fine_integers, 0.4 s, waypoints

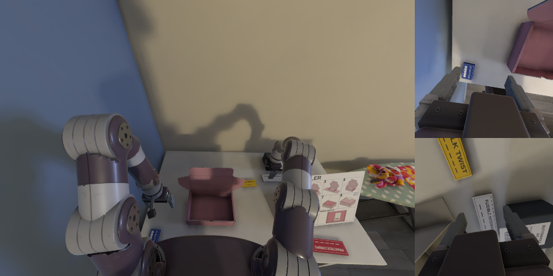R 550 -378 870, 1 0 -100, 100 1 1, 77. L 294 219 971, 0 0 -100, 0 -100 0, 94. Base. Camera 25 1 1650, 73 1 -69, 2 -100 0
54975,-37836,86958,22059,22343,128,7658,29362,21866,97110,-31401,-28,-65,9353,0,0,0

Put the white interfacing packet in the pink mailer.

54855,-37855,79464,21925,22410,83,7658,29373,21852,97109,-31401,-24,-54,9353,-4,-1,-1
